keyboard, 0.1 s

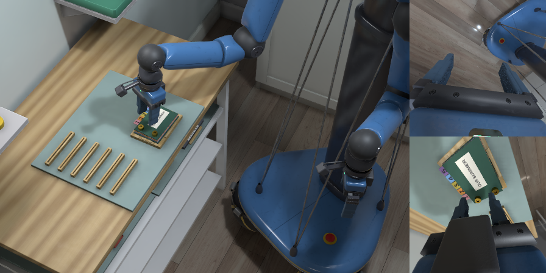R -173 1518 1296, -11 99 -6, 63 2 -78, 44. L 368 1502 995, -3 100 -1, 11 1 99, 94. Base. Camera 1607, 0 78 62, 100 0 0

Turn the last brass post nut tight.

R> d13 r10 w7 k2 q1 j3 z16
